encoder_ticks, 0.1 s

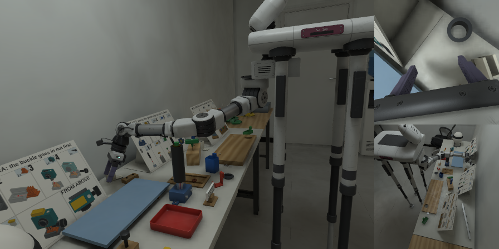R joints -68 78 85 63 123 70 -48, 826 464 74, 29 36 -88, 76 -65 -1, 85. Torso joints 657. Base. Camera 73 1215 517, 40 -89 -23, -92 -40 -7
1276,2938,3017,2761,3452,2842,1505,85,657,0,0,2048

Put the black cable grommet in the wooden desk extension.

1278,2937,3017,2755,3453,2839,1508,85,657,0,0,2048
